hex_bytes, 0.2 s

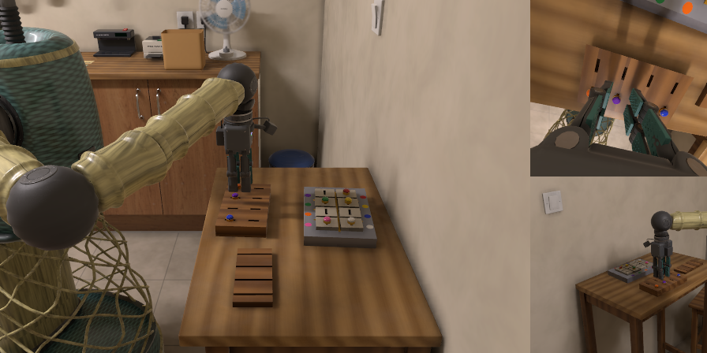R -60 497 976, 1 100 0, -7 0 -100, 30. Camera 571, 0 45 89, 100 0 0

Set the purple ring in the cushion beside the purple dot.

7DC80181C7F07FC7E7BA4
